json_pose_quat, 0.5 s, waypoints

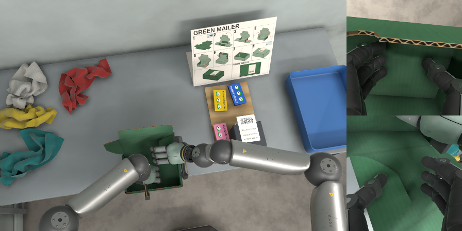R 595 103 163, 34 55 -76, -30 83 47, 49, tips 0 -34 145, 23 32 146, 0 32 146, -23 32 146. L 521 185 21, 0 -1 -100, 3 100 -1, 52, tips 0 35 145, 23 -34 147, 0 -34 147, -23 -34 147. Base. Camera 349 105 1302, 31 -6 -95, -17 -99 0
{"right": {"position": [0.595, 0.103, 0.163], "rotation": [0.209, -0.098, 0.934, 0.274], "gripper": 0.049, "thumb": [0.000, -0.034, 0.145], "index": [0.023, 0.032, 0.146], "middle": [0.000, 0.032, 0.146], "ring": [-0.023, 0.032, 0.146]}, "left": {"position": [0.521, 0.185, 0.021], "rotation": [0.001, 0.014, 1.000, -0.004], "gripper": 0.052, "thumb": [0.000, 0.035, 0.145], "index": [0.023, -0.034, 0.147], "middle": [0.000, -0.034, 0.147], "ring": [-0.023, -0.034, 0.147]}, "base": [0.000, 0.000, 0.000]}

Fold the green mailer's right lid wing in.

{"right": {"position": [0.541, 0.051, 0.163], "rotation": [0.187, -0.187, 0.913, 0.310], "gripper": 0.055, "thumb": [0.000, -0.038, 0.145], "index": [0.023, 0.034, 0.146], "middle": [0.000, 0.035, 0.146], "ring": [-0.023, 0.035, 0.146]}, "left": {"position": [0.520, 0.185, 0.009], "rotation": [-0.003, 0.011, 1.000, -0.004], "gripper": 0.054, "thumb": [0.000, 0.036, 0.145], "index": [0.023, -0.035, 0.147], "middle": [0.000, -0.036, 0.148], "ring": [-0.023, -0.037, 0.148]}}
